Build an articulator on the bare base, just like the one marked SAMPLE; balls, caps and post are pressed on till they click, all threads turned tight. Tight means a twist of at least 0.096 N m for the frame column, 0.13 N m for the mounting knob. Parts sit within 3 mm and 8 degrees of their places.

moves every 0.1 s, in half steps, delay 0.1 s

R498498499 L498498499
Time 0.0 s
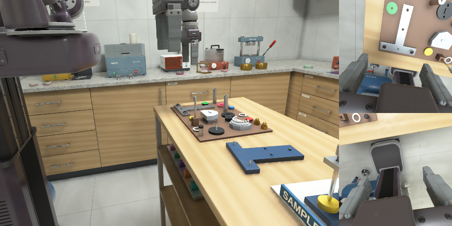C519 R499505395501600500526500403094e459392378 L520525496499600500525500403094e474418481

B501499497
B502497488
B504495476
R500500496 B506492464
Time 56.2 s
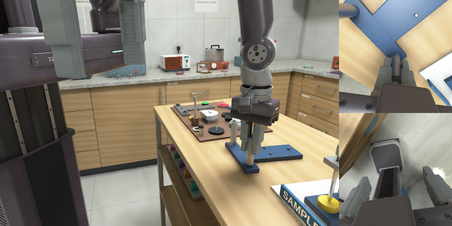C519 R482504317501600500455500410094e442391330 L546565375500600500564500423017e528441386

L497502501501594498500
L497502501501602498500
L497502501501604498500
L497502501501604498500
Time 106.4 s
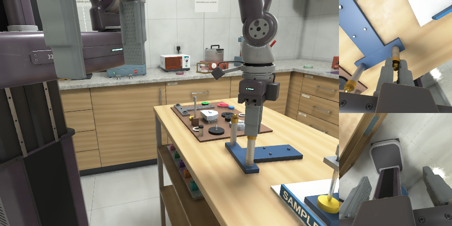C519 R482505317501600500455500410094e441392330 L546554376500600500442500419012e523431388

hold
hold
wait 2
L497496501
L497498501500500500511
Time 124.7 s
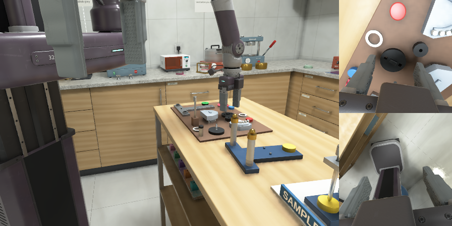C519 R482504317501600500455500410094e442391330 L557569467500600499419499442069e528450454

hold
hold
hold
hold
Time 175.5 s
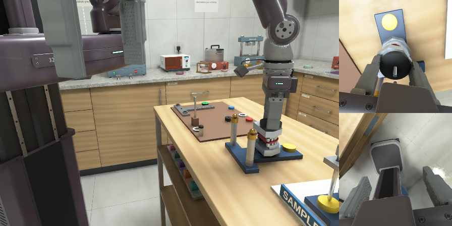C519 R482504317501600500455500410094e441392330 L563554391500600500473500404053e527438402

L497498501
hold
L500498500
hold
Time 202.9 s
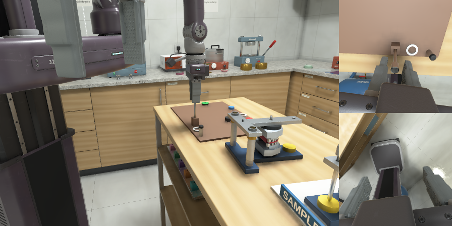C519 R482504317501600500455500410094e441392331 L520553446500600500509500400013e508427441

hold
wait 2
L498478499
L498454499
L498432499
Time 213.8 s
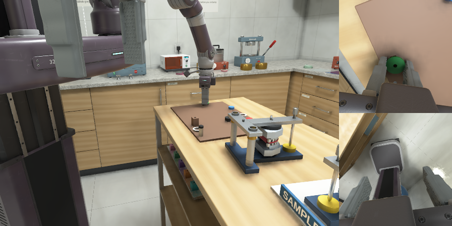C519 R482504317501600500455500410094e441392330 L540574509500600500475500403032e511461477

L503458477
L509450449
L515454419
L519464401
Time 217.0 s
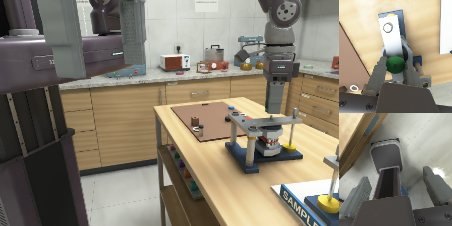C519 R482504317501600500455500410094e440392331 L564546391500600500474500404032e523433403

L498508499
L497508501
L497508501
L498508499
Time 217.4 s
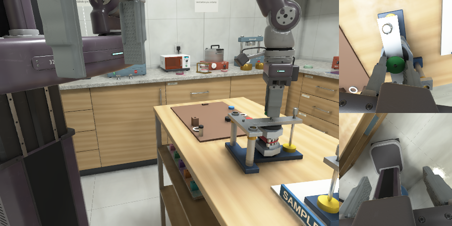C519 R482504317501600500455500410094e440392331 L564548391500600500474500404032e524434403

L498508499
L497508501
L497508501
L497508501
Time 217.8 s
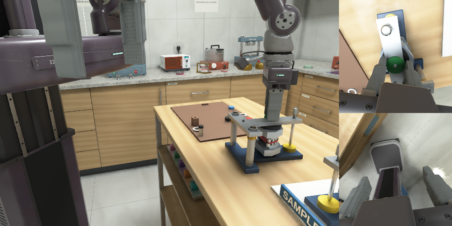C519 R482504317501600500455500410094e440392331 L564550391500600500474500404032e524436403

L498508499
hold
L497498501
hold
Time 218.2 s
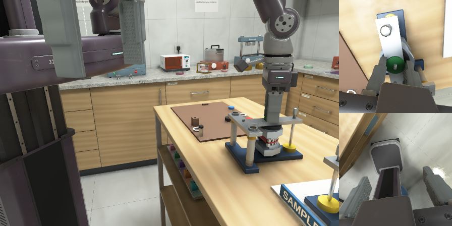C519 R482504317501600500455500410094e440392331 L563551391500600500474500404032e525437403

L500498500
hold
hold
hold
L497498501500500500512
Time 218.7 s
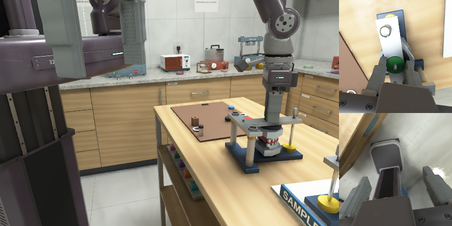C519 R482504317501600500455500410094e440392331 L564551391500600500474500404032e525437403

hold
L498498499
hold
L497496501500498500500
L497478507500496500500
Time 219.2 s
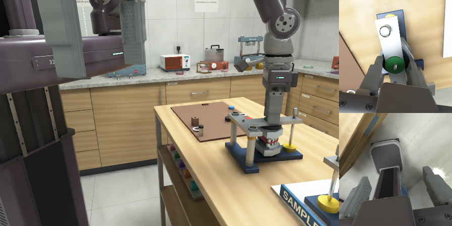C519 R482504317501600500455500410094e440392331 L564551391500600500474500403044e525437403

L495460517500492500500
L491466542500482500500
L487484564500470500500
L485504574500464500500
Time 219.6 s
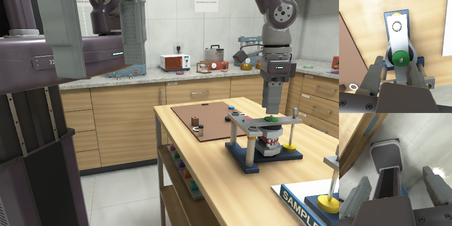C519 R482505317501600500455500410094e440392331 L563545397500600500484500401044e522431409

L484518576502464501500
L486526577502464501500
L486530577500464500500
L484534578500462500500
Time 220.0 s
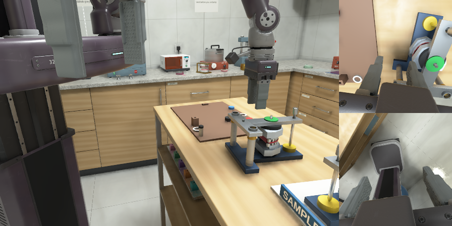C519 R482504317501600500455500410094e440392331 L560548412500600500508500400044e524432416

L484534578502462501500
L484534578502464501500
L484534576501464498500
L486534577501464498500
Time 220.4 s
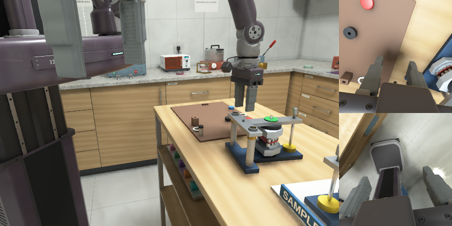C519 R482504317501600500455500410094e440392331 L557557431499600499539500408044e526438430

L484534578502464501500
L485534574503464499500
L485532570503466499500
L488528554502474501500
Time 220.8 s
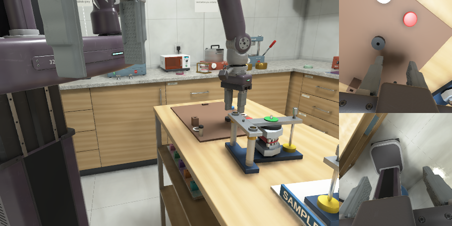C519 R482504317501600500455500410094e440392331 L554565447500600499563500422044e526445441

L491522535502484501500
L497510518501492498500
hold
hold
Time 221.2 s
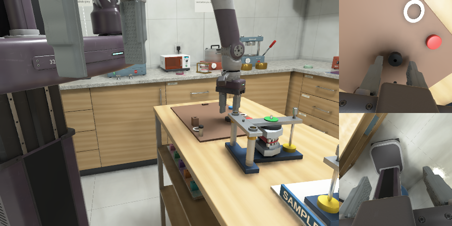C519 R482504317501600500455500410094e441392330 L553569454500600499571500429044e526448445

hold
hold
hold
L498512499
L498524499
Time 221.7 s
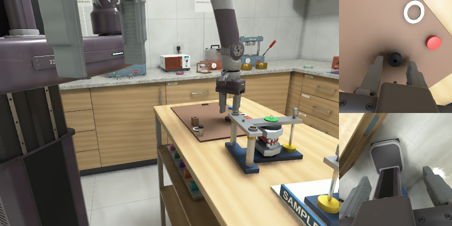C519 R482504317501600500455500410094e441392331 L553569454500600500571500429044e527449445

L496526498
L496522498
L498512499
hold
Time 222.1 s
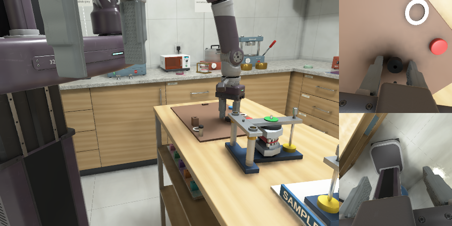C519 R482504317501600500455500410094e441392331 L553575454500600500571500429044e528453445

hold
L496498500500500500460
L496498500500500500460
L498496499500500500460
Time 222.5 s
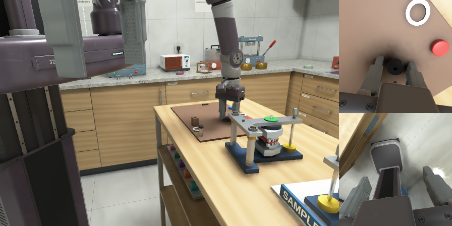C519 R482504317501600500455500410094e441392331 L553575454500600500571500429026e528453445

L498496499500500500490
L498498499501500498490
L496498498501500498490
hold
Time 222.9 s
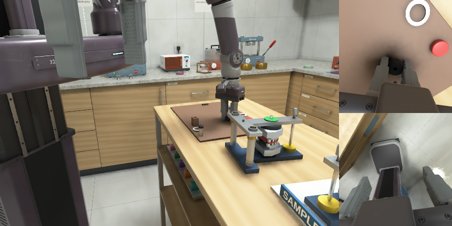C519 R482504317501600500455500410094e441392331 L553575454500600500571500429026e528453445

hold
L498498499
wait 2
L498476495500496500500
L500454489500492500500
L502450475500480500500
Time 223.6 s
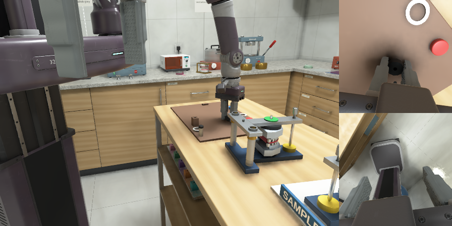C519 R482504317501600500455500410094e441392330 L553572453500600500572500431026e527449444

L502458460499470502500
L505468454499466502500
L507474455500464500500
L505478454498464499500
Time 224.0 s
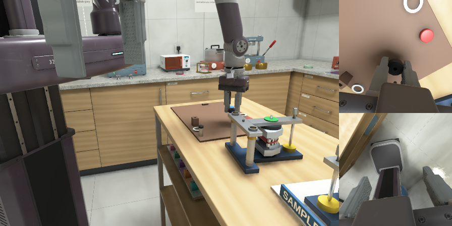C519 R482504317501600500455500410094e441392331 L555564445500600501586501449026e526442437

L505478452498464499500
L505478454498464499500
L507478455498464499500
L505480452500464500500
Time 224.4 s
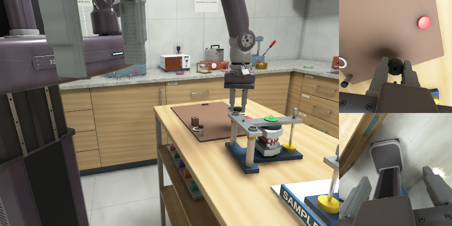C519 R482504317501600500455500410094e440392331 L556560436500600500596500471026e526439432

L505478452500464500500
L505478454498464499500
L505478454497464501500
L507478455497464501500
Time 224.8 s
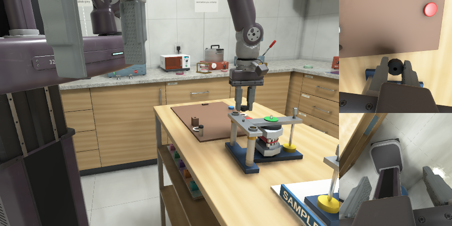C519 R482505317501600500455500410094e440392331 L558555425500600500600500502026e525435423

L507480455498464499500
L505480454500464500500
L505478452500464500500
L507478453498464499500
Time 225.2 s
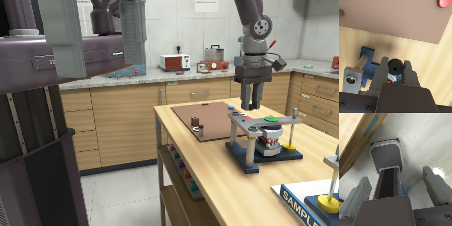C519 R482504317501600500455500410094e440392331 L560551415500600501595500530026e524433416

L507478455498464499500
L505478454500464500500
L505480454500464500500
L507480455498464499500
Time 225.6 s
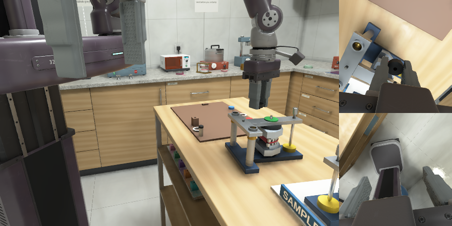C519 R482504317501600500455500410094e440392331 L561547405500600501584500555026e523431410

L505482454498464499500
L504484456500466500500
L505488459499468502500
L505494469497474501500
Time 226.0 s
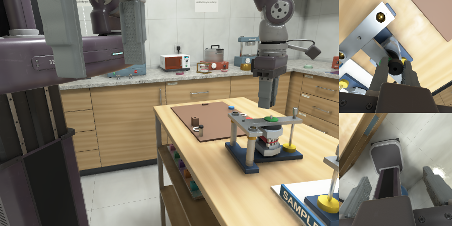C519 R482504317501600500455500410094e440392331 L563543395500600501566499575026e522430405

L502502479498482499500
L500502489
hold
L497498501
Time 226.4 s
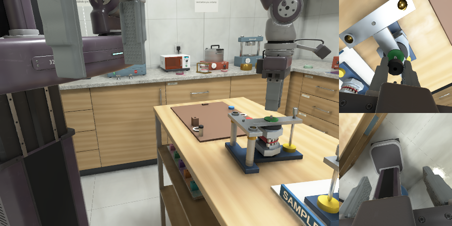C519 R482504317501600500455500410094e440392331 L564543391500600500557500582026e522431403

hold
hold
L497504501
L497508501
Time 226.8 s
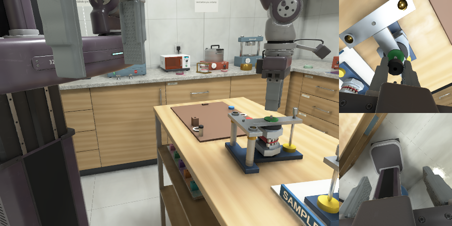C519 R482504317501600500455500410094e440392331 L564544391500600500557500582026e522431404

L499508502
L499508502
L497510501
L497510501
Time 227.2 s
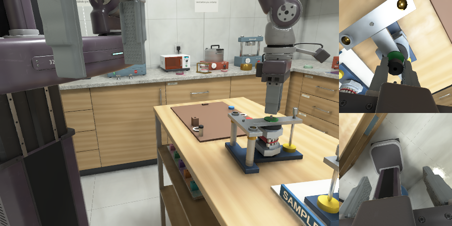C519 R482504317501600500455500410094e440392331 L564546391500600500558500582026e523433403

L498508499
L498508499
L498508499
L497504501
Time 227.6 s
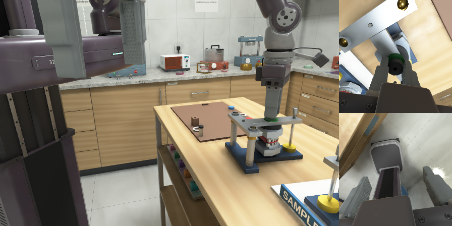C519 R482504317501600500455500410094e440392331 L564549391500600500558500582026e524435403

L497498501
hold
hold
hold
hold
